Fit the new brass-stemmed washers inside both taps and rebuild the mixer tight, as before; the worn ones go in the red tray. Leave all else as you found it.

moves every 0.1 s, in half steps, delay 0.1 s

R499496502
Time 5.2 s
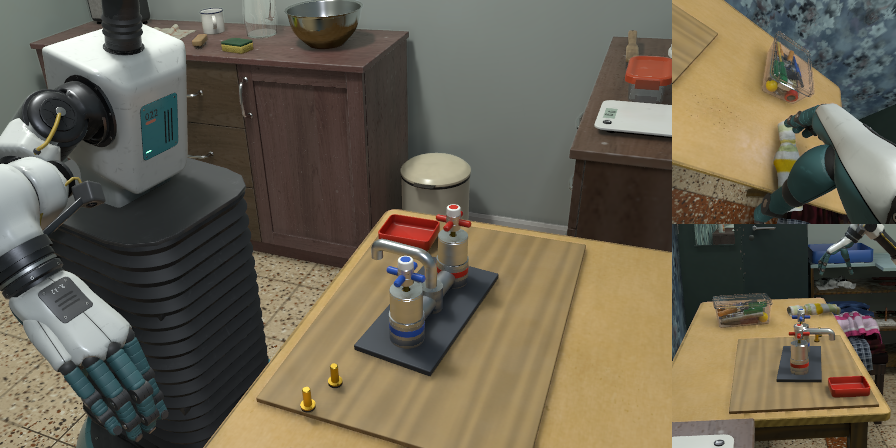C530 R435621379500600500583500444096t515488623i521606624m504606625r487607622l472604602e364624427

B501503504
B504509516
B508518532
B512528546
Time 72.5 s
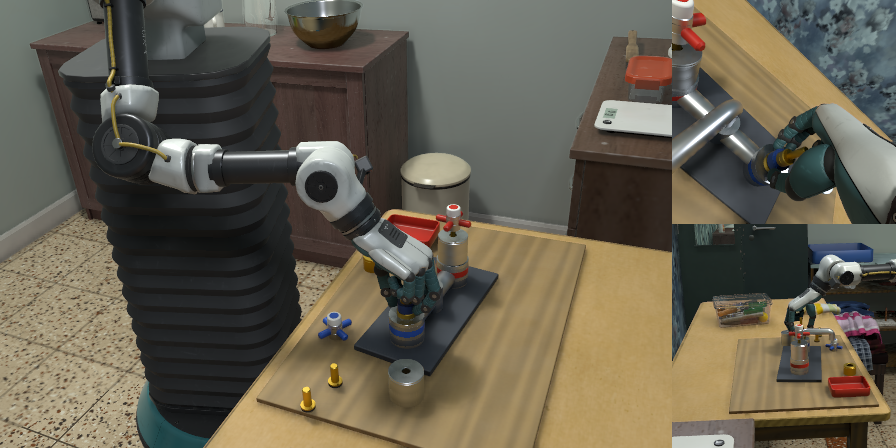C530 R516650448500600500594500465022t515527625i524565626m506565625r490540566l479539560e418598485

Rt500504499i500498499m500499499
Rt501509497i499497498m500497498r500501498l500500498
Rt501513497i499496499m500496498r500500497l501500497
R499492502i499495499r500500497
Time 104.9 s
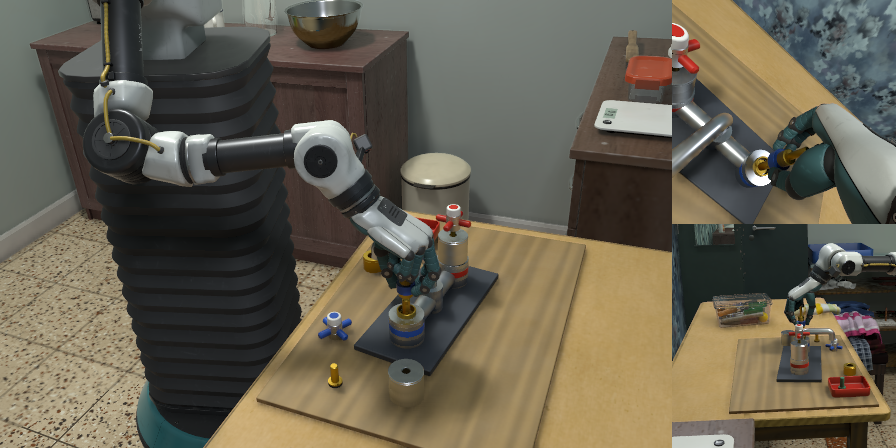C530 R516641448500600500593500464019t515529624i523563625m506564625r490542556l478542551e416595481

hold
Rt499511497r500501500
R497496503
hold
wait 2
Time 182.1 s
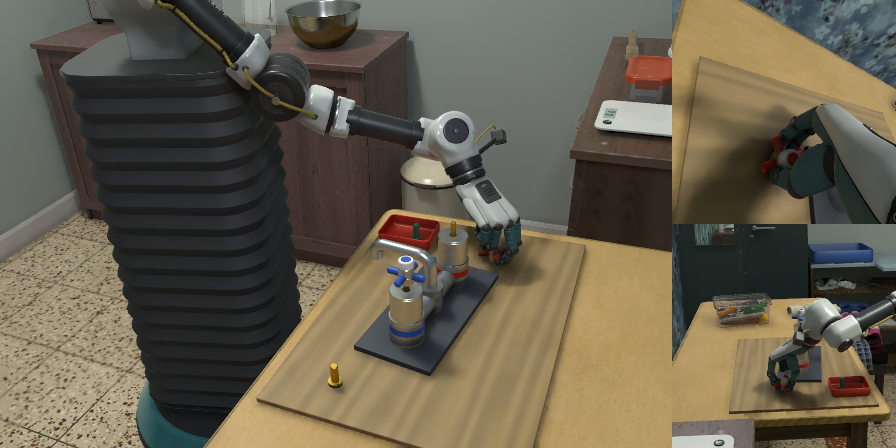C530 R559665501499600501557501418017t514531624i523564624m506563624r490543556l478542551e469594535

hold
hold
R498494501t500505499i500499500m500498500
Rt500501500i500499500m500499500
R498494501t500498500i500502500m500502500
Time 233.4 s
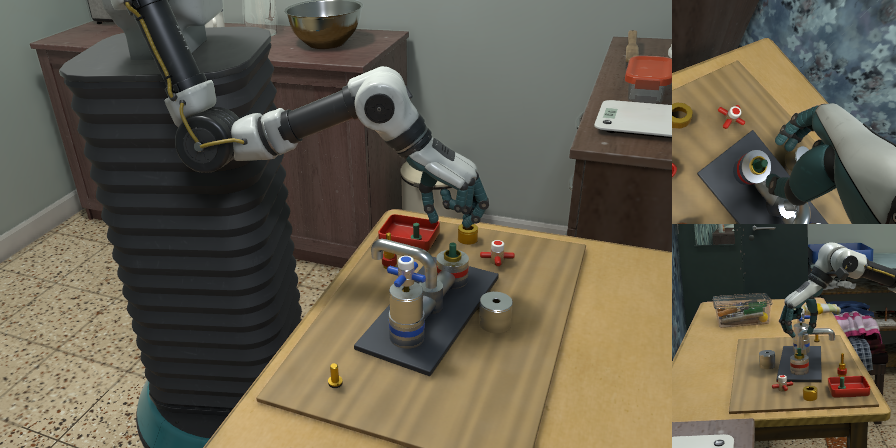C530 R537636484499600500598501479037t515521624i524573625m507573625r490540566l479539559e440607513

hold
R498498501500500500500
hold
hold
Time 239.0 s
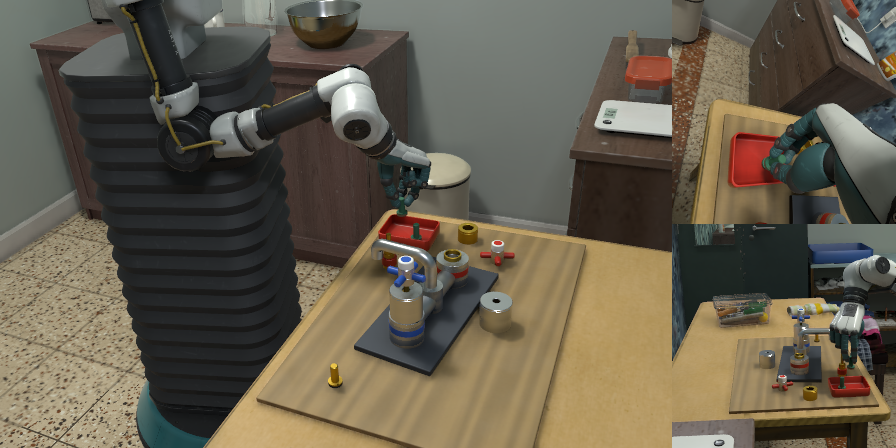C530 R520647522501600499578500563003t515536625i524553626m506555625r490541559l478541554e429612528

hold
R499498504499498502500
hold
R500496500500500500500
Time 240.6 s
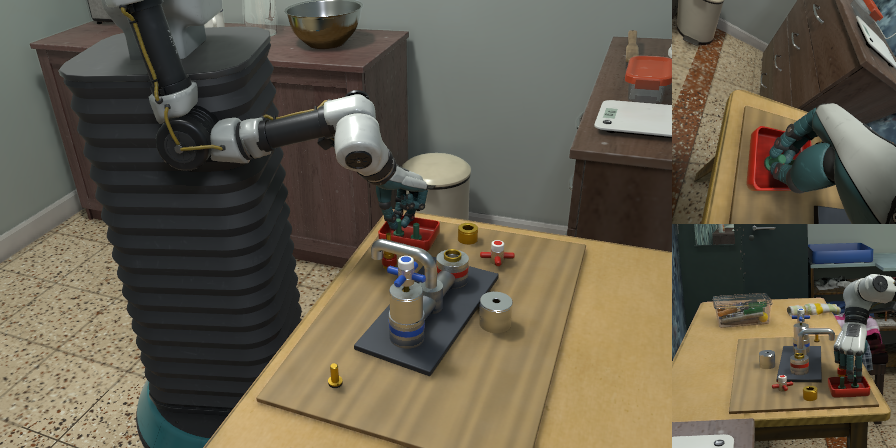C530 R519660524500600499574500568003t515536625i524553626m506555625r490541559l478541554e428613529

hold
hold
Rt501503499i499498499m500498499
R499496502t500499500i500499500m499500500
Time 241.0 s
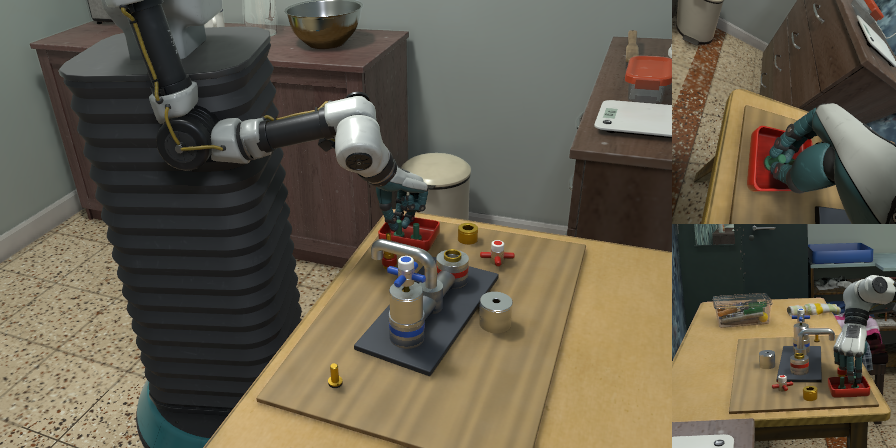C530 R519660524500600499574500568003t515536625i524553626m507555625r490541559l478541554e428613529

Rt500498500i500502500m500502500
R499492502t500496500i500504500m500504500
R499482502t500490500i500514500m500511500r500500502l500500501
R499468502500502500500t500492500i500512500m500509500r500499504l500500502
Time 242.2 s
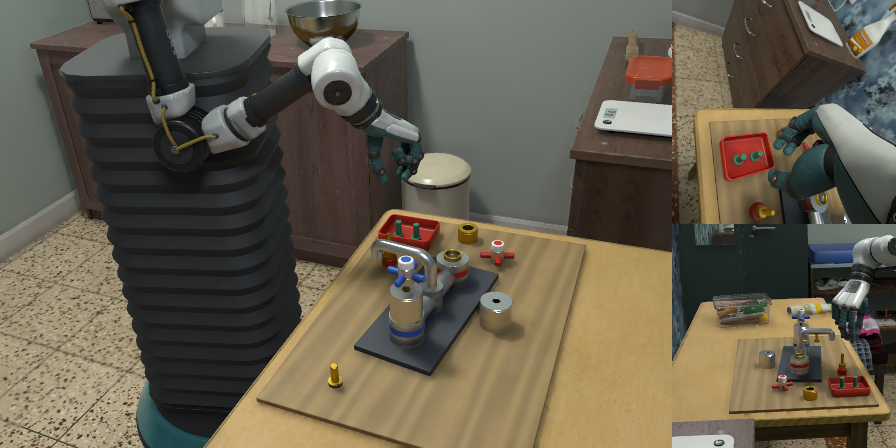C530 R516631516500600499592500540023t515528625i524566626m506566625r490540566l478540559e426613528

R466494401500538500500
R467500405500536500500
R469502406500538500500l501500500
R470502404500538500500
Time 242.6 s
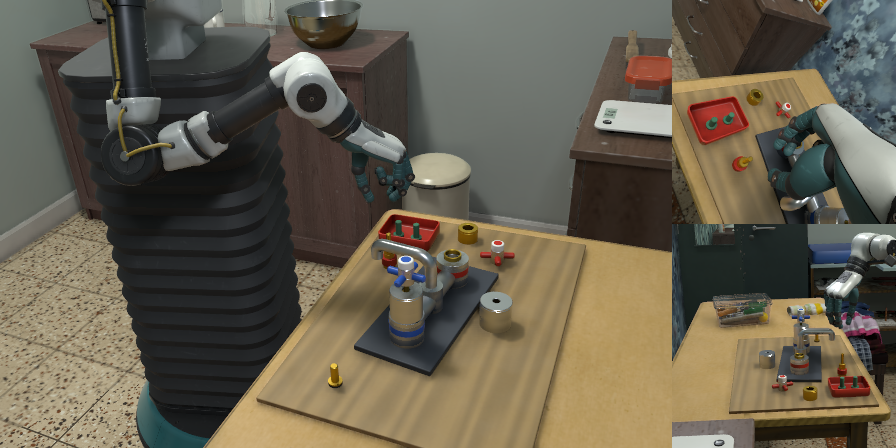C530 R509630495500600499599501514023t515528625i523566626m506566625r490540566l478539559e413608503

R470502402500538500500
R470502404498538499500
R468504403498538499500
R468502403500538500500
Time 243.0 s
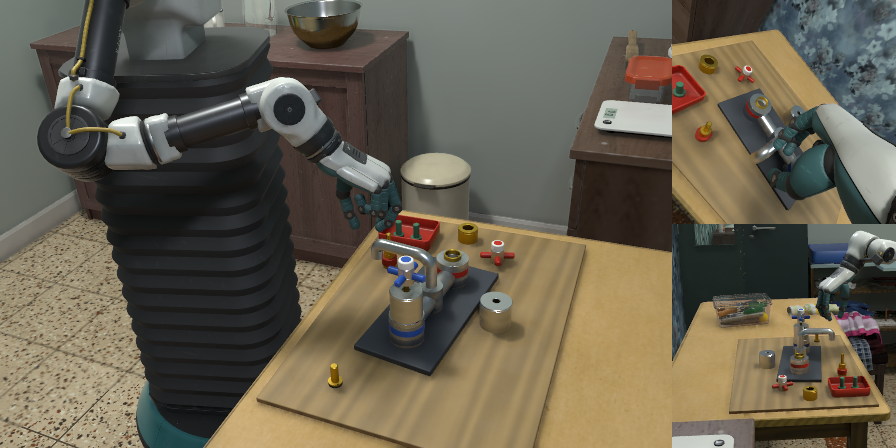C530 R503631474500600500599500486023t515528625i523566626m506566625r490540566l479539559e400593480

R470502404500538500500
R470502402499538502500
R468504401499538502500
R470504402498538499500
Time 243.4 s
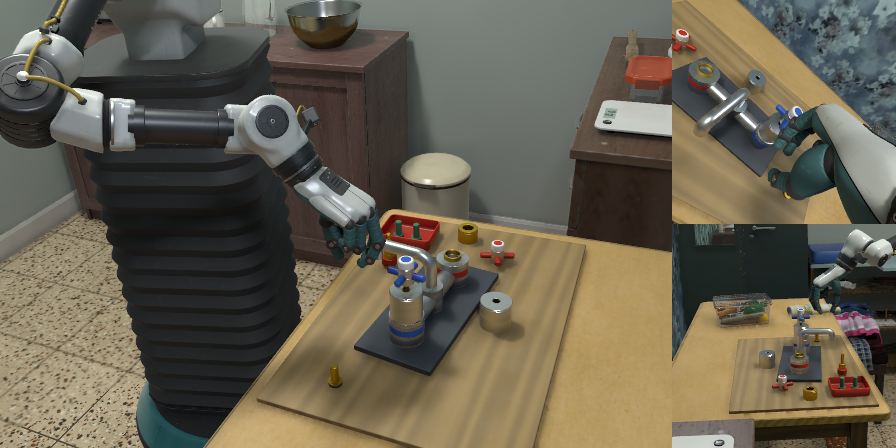C530 R496632453499600500592501460023t515528625i523566626m506566625r490540566l479539559e395569463

R471512406498538499500
R472520409500538500500
R476534431500534500500
R484544456498530499500
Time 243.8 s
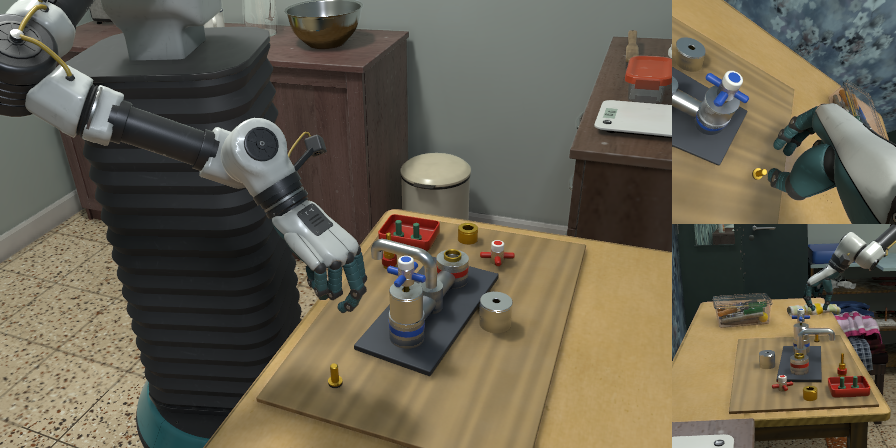C530 R490636433499600500578501437023t515528625i523566626m506566625r490540566l479539559e397555456

R492550479500526500500
R498544493500520500500
R501532502498512499500
hold
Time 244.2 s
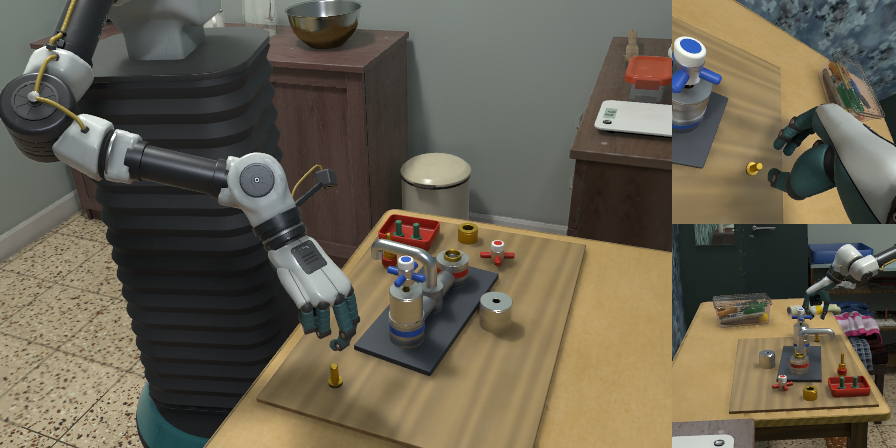C530 R488646428499600501566501425023t515528625i523566626m506566625r490540566l479539559e396577467

R501502502
hold
hold
R499512504
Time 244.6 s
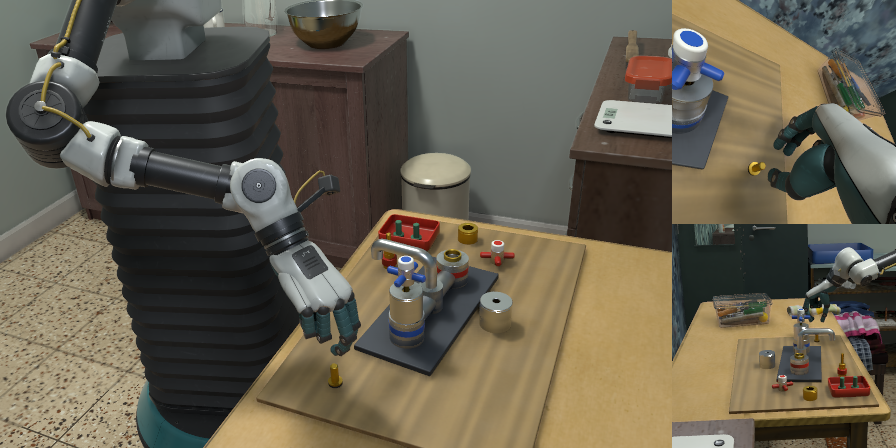C530 R488648428500600500565500424023t515528625i523566626m506566625r490540566l479539559e396581470

R499530504
R501546504
R501552502
R499544502
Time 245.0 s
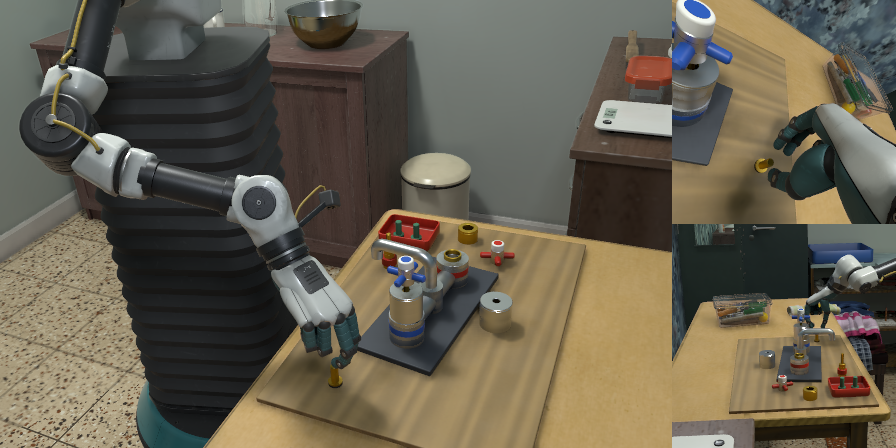C530 R488655428499600500566500424023t515528625i523566626m506566625r490540566l479539559e398586474

R500528500
R502512501
hold
hold
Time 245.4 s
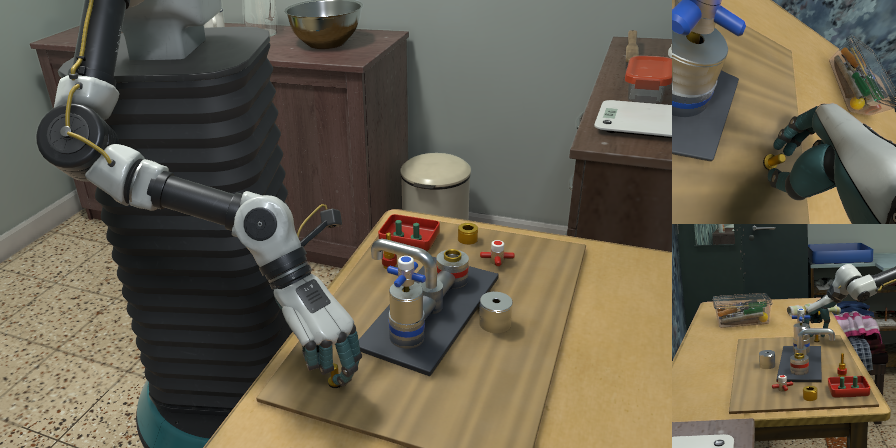C530 R488661428499600500566500425023t515528625i523566626m506566625r490540566l479539559e401592479

hold
Rt500506500i500493500m500495500
hold
Rt500506500i500493500m500495500
R499498502t500506500i500493500m500495500
Rt500505500i500493500m500495500
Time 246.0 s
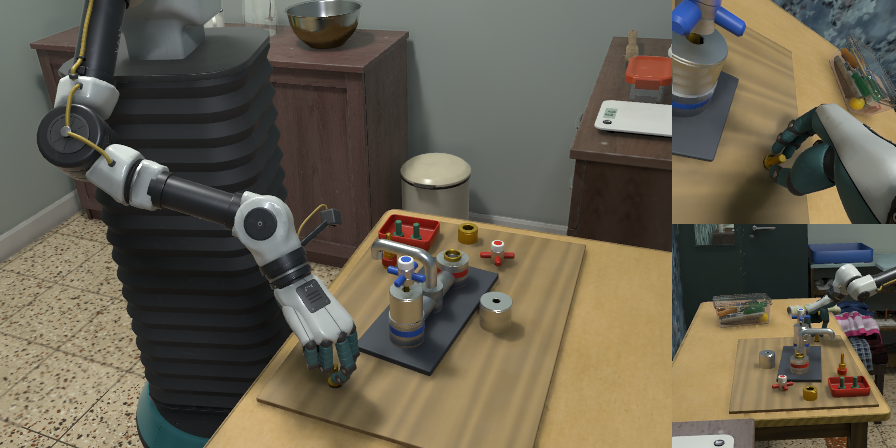C530 R488661428500600500566500424012t515533625i524559626m506561625r490540566l479539559e401592479

Rt500506500i500493499m500495500
Rt500500499i500498499m500495500
Rt501505498i499495498m500499499
Rt501509497i499494498m500498498r500500497l500500498
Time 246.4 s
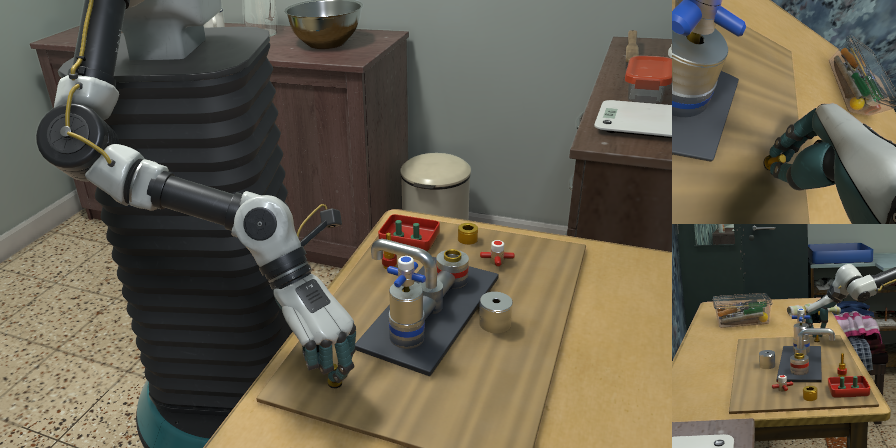C530 R488661428500600500566500424004t514536625i524554626m507556626r490540566l479539559e401592479

Rt501508498i499496499m500499499
R501490502r500500497l500500497
R501478502r500501497
R502458501m499497499l500501498
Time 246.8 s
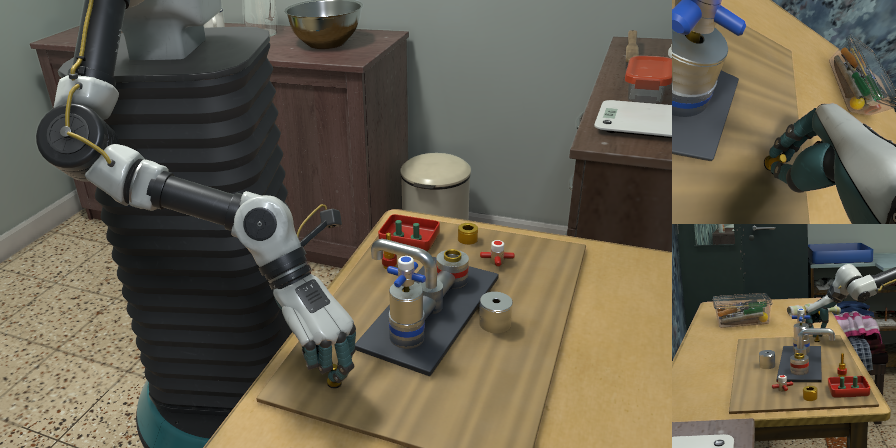C530 R488661428499600500565500424003t514537625i525554626m507557626r490540563l479539557e400592479

R499440502
R507420510
R519406522
R532398534
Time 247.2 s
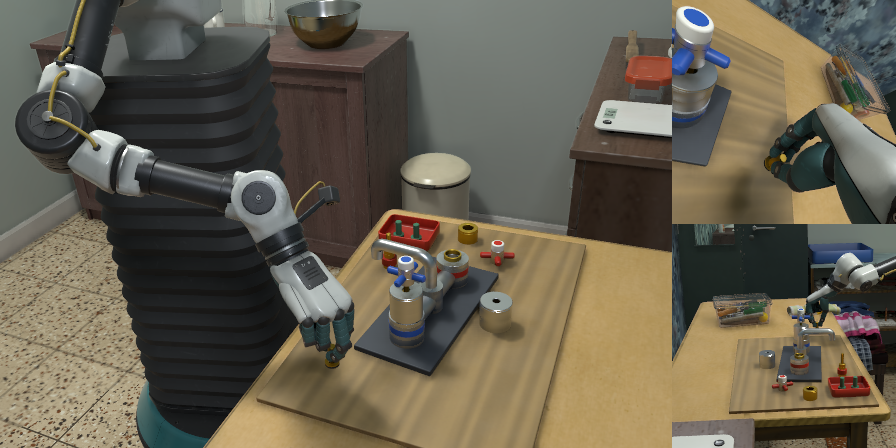C530 R488650429500600499565500424003t514537625i524554626m506557626r490541561l478540555e397583472

R537402544i499496498m500497498r500500499
R546408551t502507498i499495498l500500499
R552416557r500501498
R558432565501496502500t502506498i499496499
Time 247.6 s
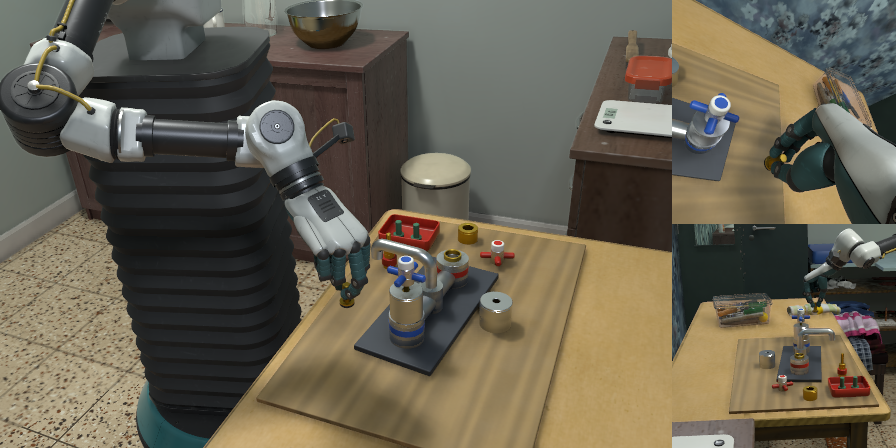C530 R496629437500600499565500424002t514537625i524553626m506556625r490541561l478540555e399573464

R564450573501488502500t501505499i499497499
R571472579500478500500r500500501
R574492584500470500500
R574508584500466500500t501506498
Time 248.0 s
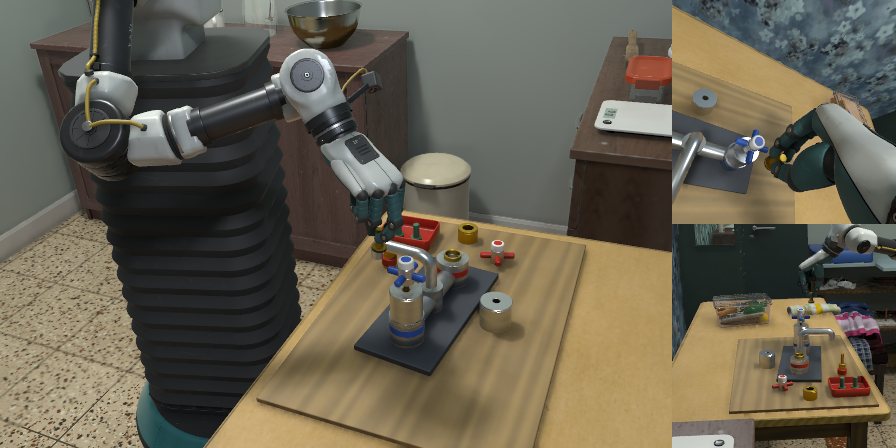C530 R509619451499600500571501430003t515537625i525553626m506556625r490542559l478540554e414592477

R572516581500466500500
R572522581500464500500
R570528581498464499500
R566536575498464499500
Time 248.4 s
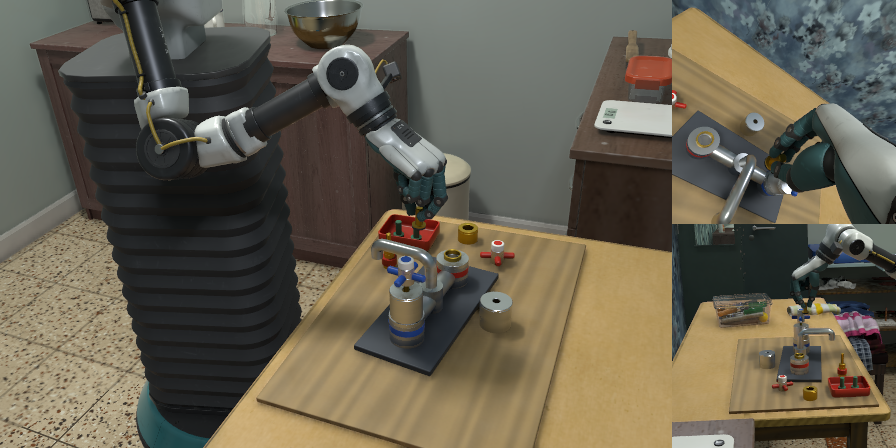C530 R524622469499600500587501450002t515537624i525553626m506556625r490542560l478540554e432605498

R559548569501466498500
R543556552501470498500
R523562529501476498500i498496499
R505554510500486500500t501507498
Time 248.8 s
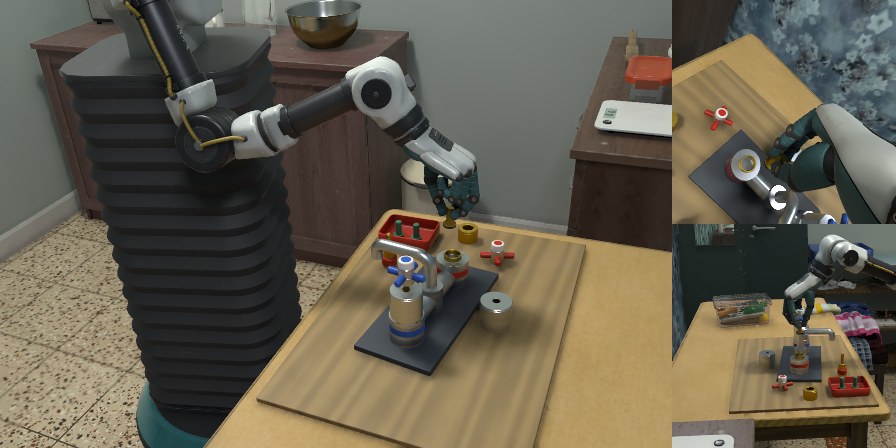C530 R537632483499600499596501472002t515537624i525553626m506556625r490542560l478540554e441607513

R497540503500494500500r500500499
R497522503t501506499
R499508504
hold
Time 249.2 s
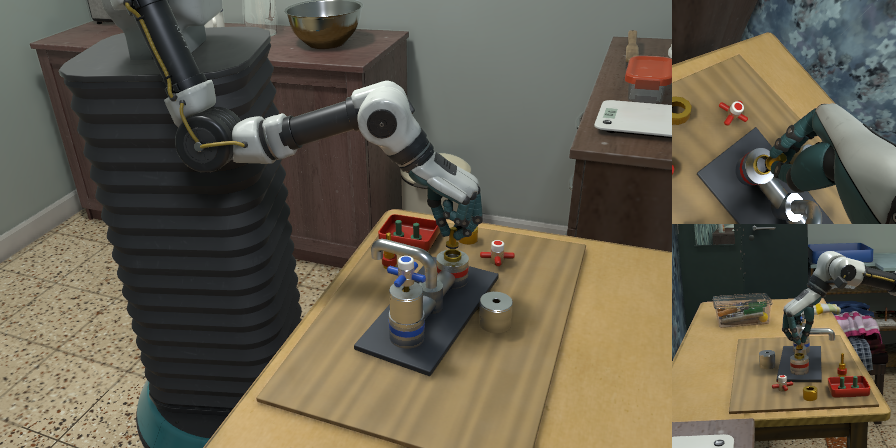C530 R538642484499600500598501479003t514537625i524553626m506556625r490542560l478540554e440608514

R499496502
hold
hold
R499500504
R500502506
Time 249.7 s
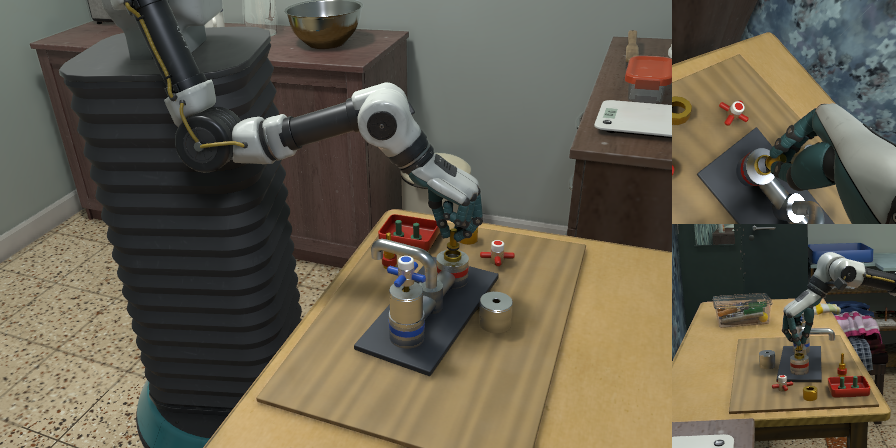C530 R538642484499600499598501479003t514537625i524553626m506556625r490542560l478540554e440608514

R500506506
R501506504
R499506502
R499506502
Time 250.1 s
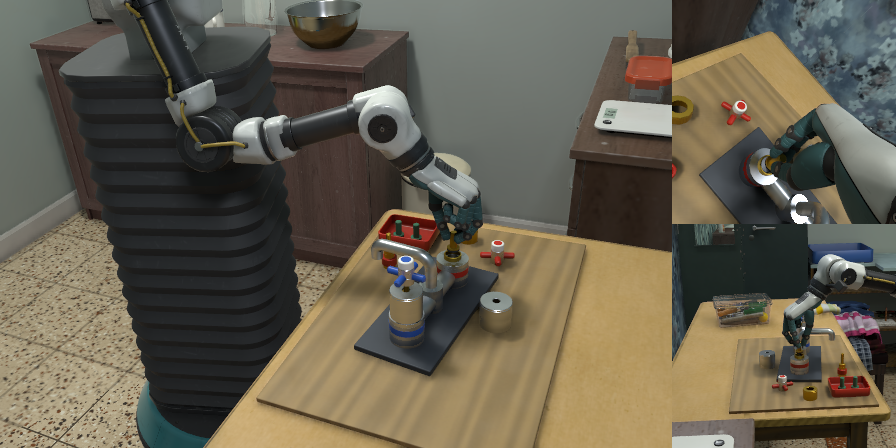C530 R538644485499600499598501479003t514537625i524553626m506556625r490542560l478540554e440608515

R499508502
R499508502
R498506501
R498506501
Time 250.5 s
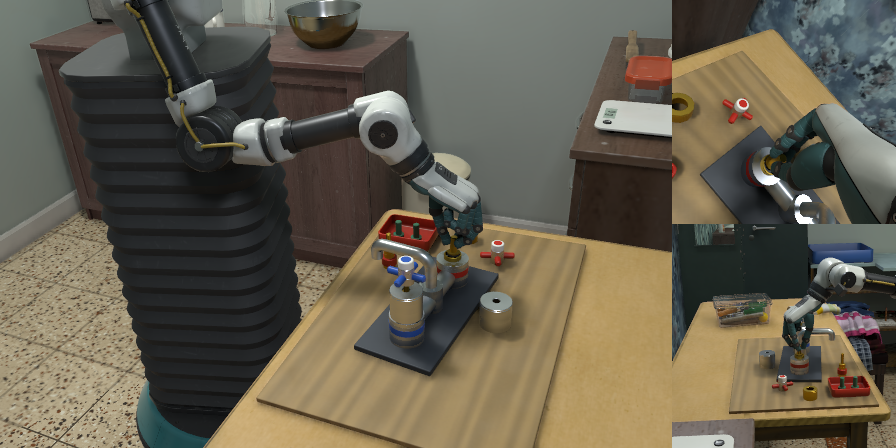C530 R538646484499600499598501479003t514537625i524553626m506556625r490542560l478540554e440608515

R499506502
R499506502
R499506502
R499506504
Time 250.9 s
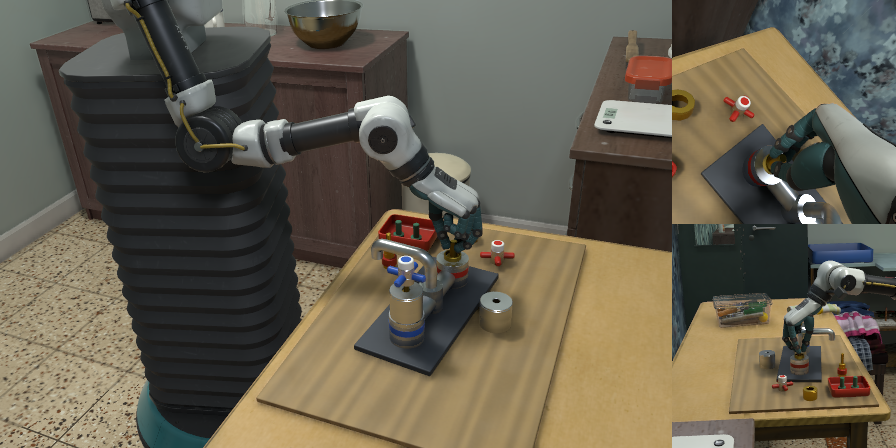C530 R538648484499600499598501479003t514537625i524553626m506556625r490542560l478540554e440608515

hold
hold
R499496502t501508497
hold
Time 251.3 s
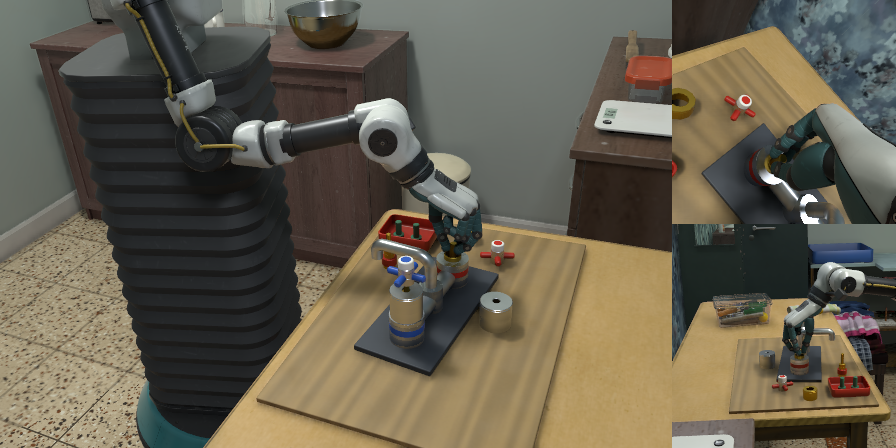C530 R538649485499600499598501479002t514537625i524553626m506556625r490542560l478540554e440608516

hold
Rt501507498l501500499
hold
hold
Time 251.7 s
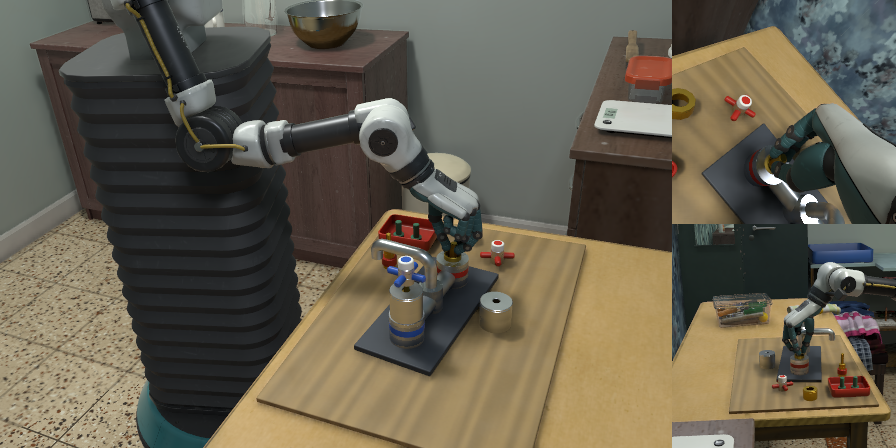C530 R538649485499600499598501479002t514537624i524553626m506556625r490542559l479540554e440608516

R498496501t501504499i500498499m500498499
Rt500501500i500499500m500499500
R498494501t500498500i500502500m500502500l500500501
R499492502t500496500i500504500m500504500
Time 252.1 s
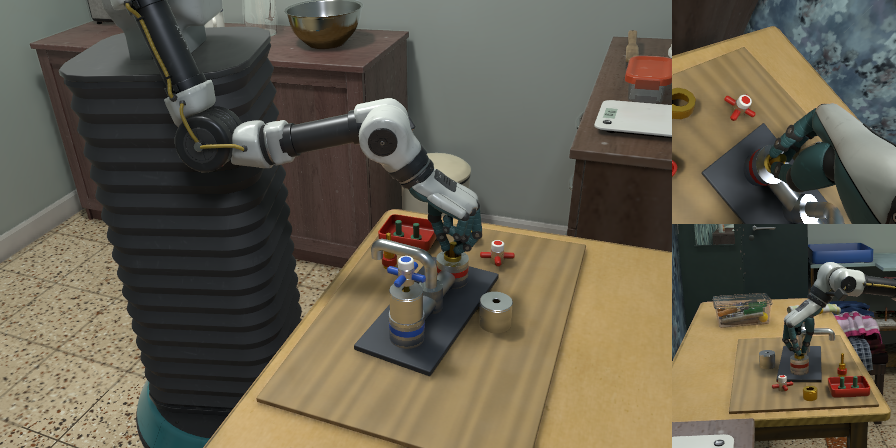C530 R538649484499600499598501479004t514536625i524553626m506557625r490542559l479540553e440608515

R499482502500498500500t500491499i500512499m500510499r500500501l500500502
R496470505500496500500t501485500i499518499m500518500r500500502
R482456513500494500500t501488500i499516500m500512501r500500503l500500503
R462452524500490500500i500509500m500505501r499500503
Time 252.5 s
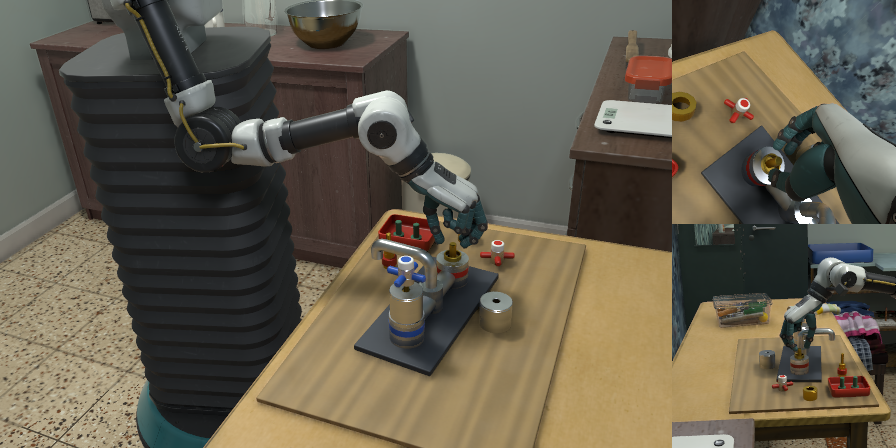C530 R537645485499600500598501481030t515525625i524568625m506571625r490542561l479540555e440608515

R439466539500488500500t500498500i500502500
R420488552500488500500r500500502l500500502
R415504555500490500500
R423508551500490500500
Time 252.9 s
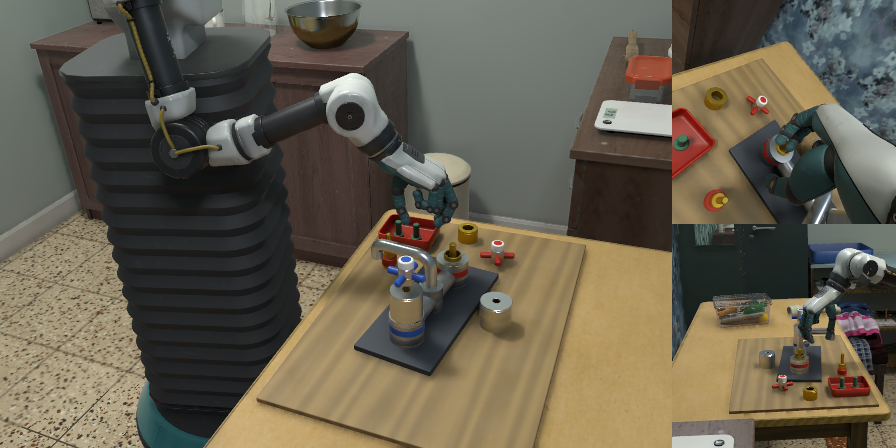C530 R524640493500600499599500489037t515521625i524573625m506573626r490542564l478540558e429611516

R443508540500492500500r500499501l500499501
R461506528502494501500
R481502515r500499501
R494500507499498502500l501500500
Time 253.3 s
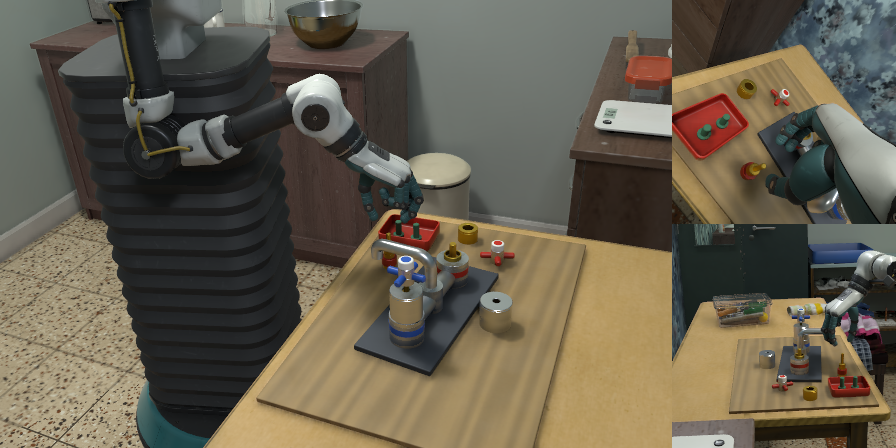C530 R513642500500600499600500494037t515521625i523573625m506573626r490541565l478539560e416613522

R499500502
hold
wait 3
R501498502
hold
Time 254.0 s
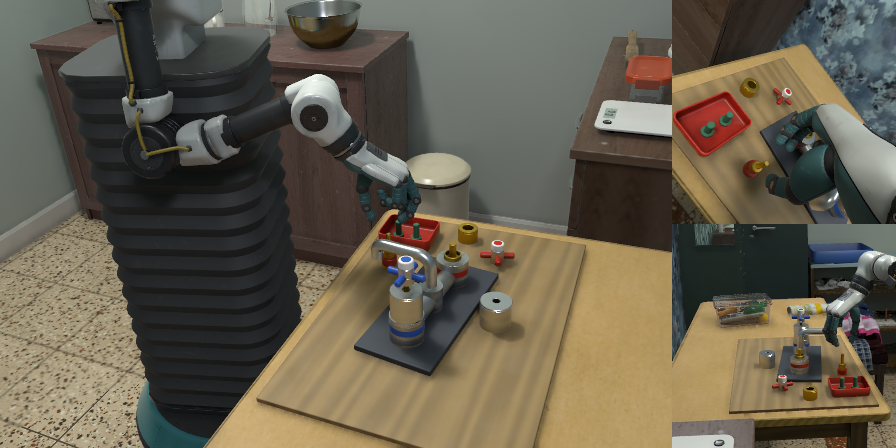C530 R512642500499600499600501494037t515521625i523573625m506573626r490540566l479539559e415613522

hold
R501514502
R504532501
R501556502
R501570502
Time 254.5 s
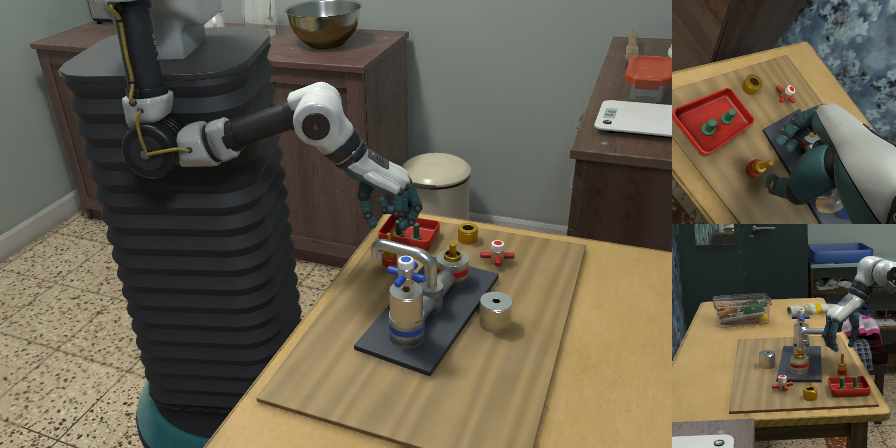C530 R513647500499600499600501494037t515521625i523573625m506573626r490540566l479539559e415613523

R499572502
R500562500
R499542502
R499528502
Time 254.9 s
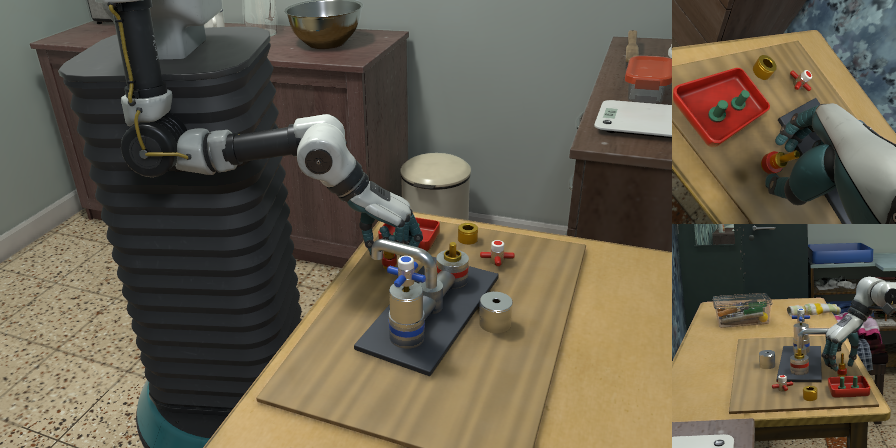C530 R513661500499600499600501494037t515521625i523573625m506573626r490540566l479539559e414613525

hold
R501502502
hold
hold
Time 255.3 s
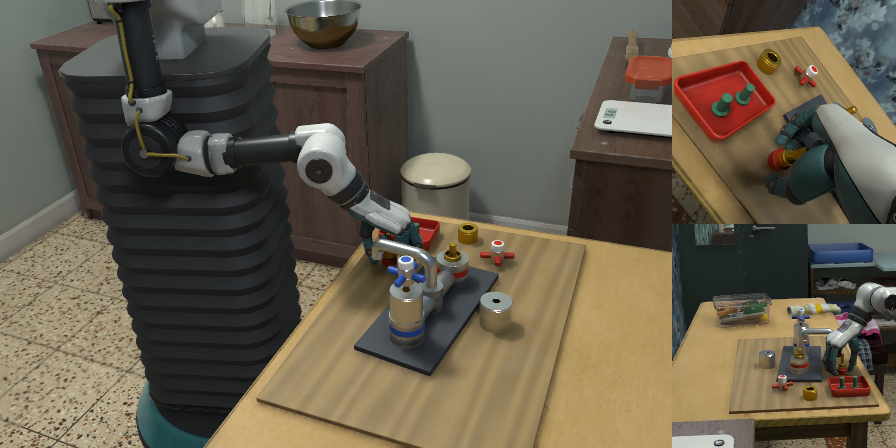C530 R513664501499600499600501494037t515521625i523573625m506573626r490540566l479539559e414613525

hold
Rt500506500i500495500m500494500
hold
Rt500505500i500495500m500494500
Rt500505500i500495500m500494500
Rt500505500i500495500m500494500
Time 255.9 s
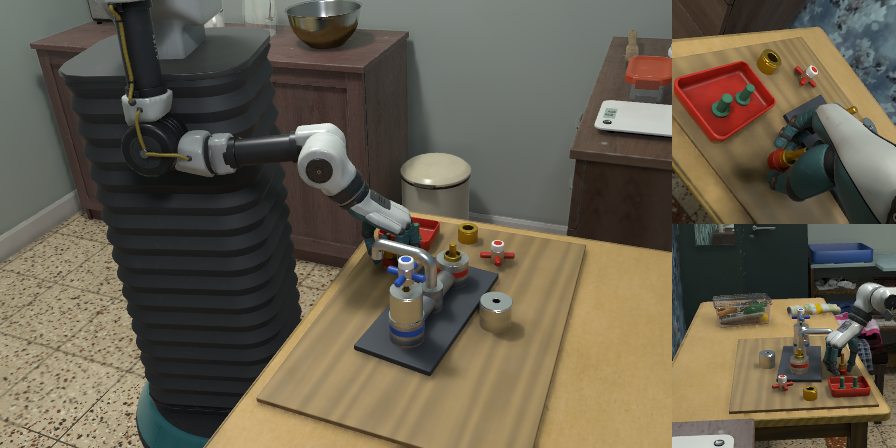C530 R513664501499600499600501494026t515526625i523568626m506567626r490540566l479539559e414613525

Rt500502500i500494500m500497500
Rt500500499i500494500m500500499
Rt500503499i500499500m500497499
Rt501509498i500499499m500495498
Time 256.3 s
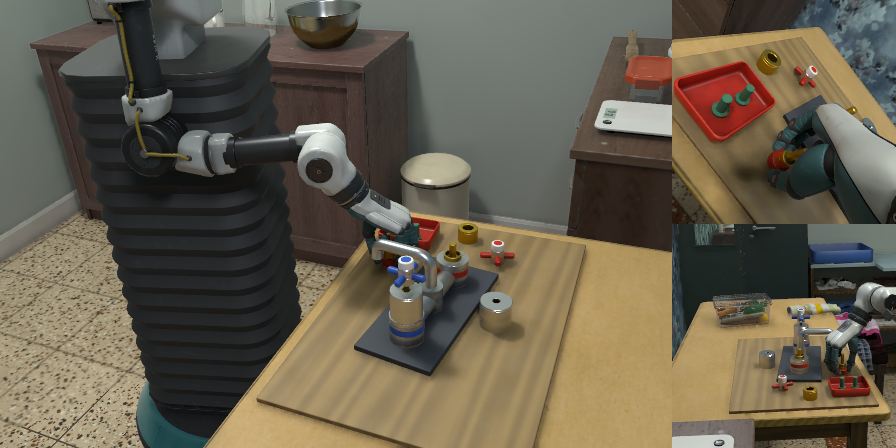C530 R513664501499600499600501494021t515527625i524562626m506564626r490540566l479539559e414613525

Rt501514497i499497498m500494498r500500497l500500497
R500492500i499496498m500494498
R500480500i499495499r500500497l501500497
R505462497m500493497r500500497l501501498
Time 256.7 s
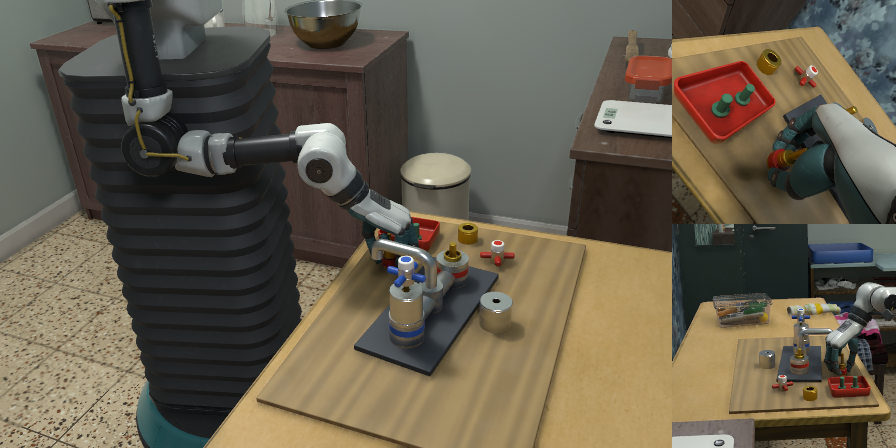C530 R513664500499600499600501494019t515529625i524562625m506563626r490540563l479539557e414613525

R514444494l501501498
R533432480500498500500t500513497i499495498m500492497r500500497l500500498
R554430466l500500498
R571434456500498500500r500501497l500500498
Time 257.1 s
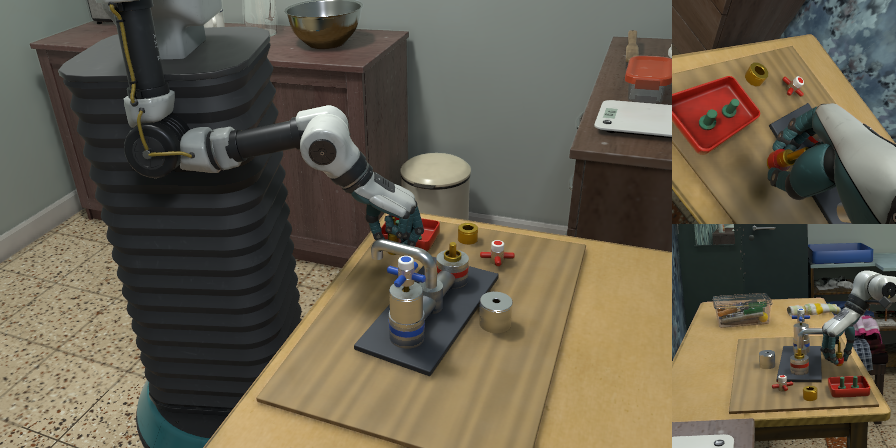C530 R516654498499600499600501495019t515529625i523562625m506563626r490540560l479540555e417613522

R579440450500496500500l500501498
R572452452500496500500
R561464461500496500500r499501498l500501499
R543482473
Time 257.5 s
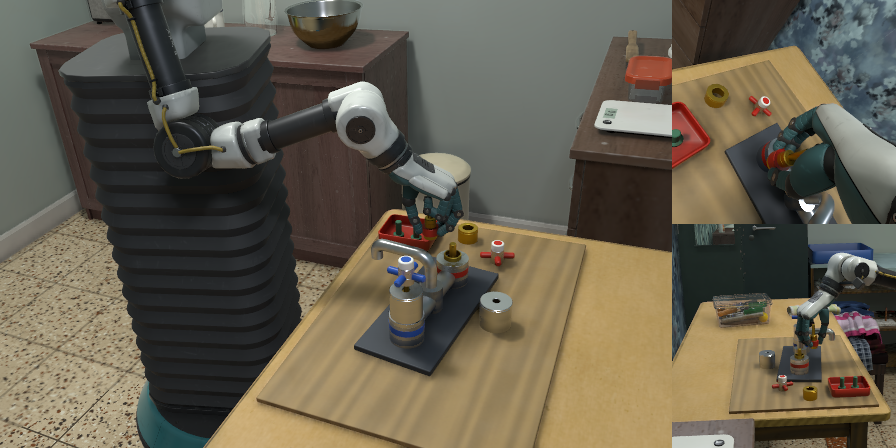C530 R531642488499600499600501497019t515529625i523562625m506563626r490541557l479541552e433609512

R525498484
R512508493r500502499l500501499
hold
hold
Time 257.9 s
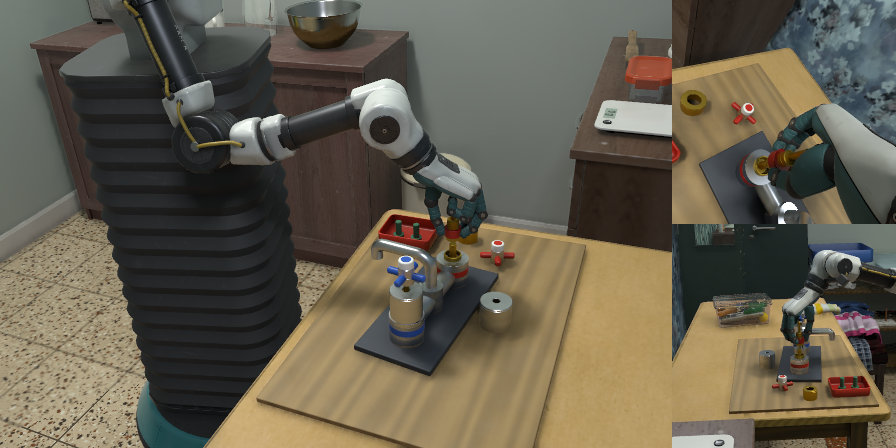C530 R538641484499600499600501498019t515529625i523562625m506563626r490542556l478542551e441606509

hold
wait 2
R497496503
hold
hold
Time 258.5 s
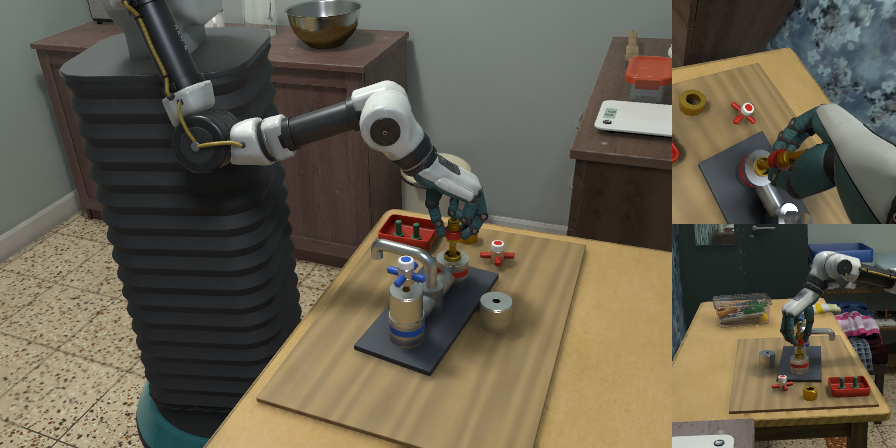C530 R538642484499600499600501498019t515529625i523562625m506563626r490543556l478542551e440606509

hold
R499498502500498500500
R499502502
R499506502
R499508502
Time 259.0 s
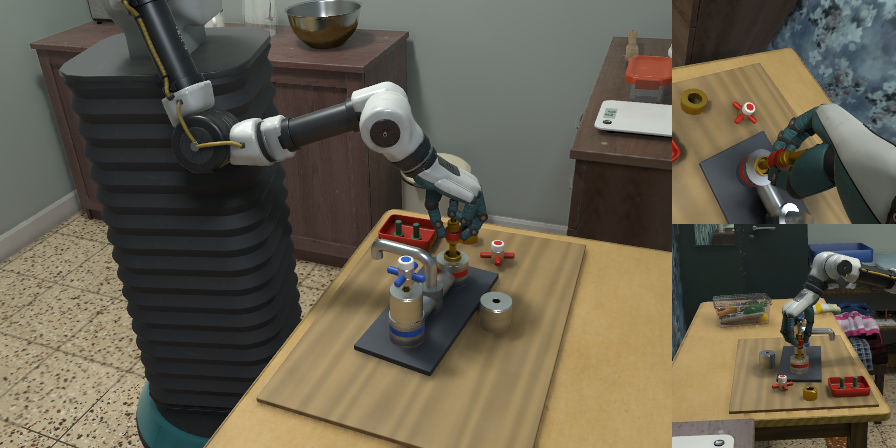C530 R538642484499600499600501499019t515529625i523562625m506563626r490543556l478542551e440606509

R499508502
R499506502
R497506503
R498508501
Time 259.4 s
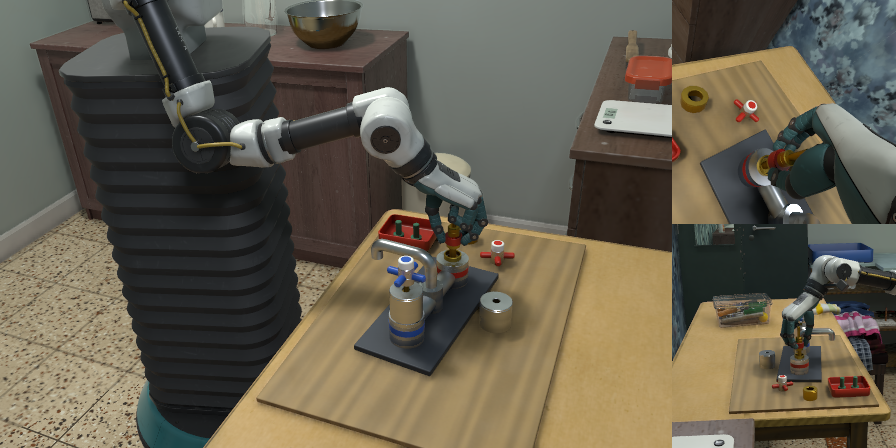C530 R538645484499600499600501499019t515529625i523562625m506563626r490543556l478542551e440607509

R499508502
R499506502
R499506502
R499508502
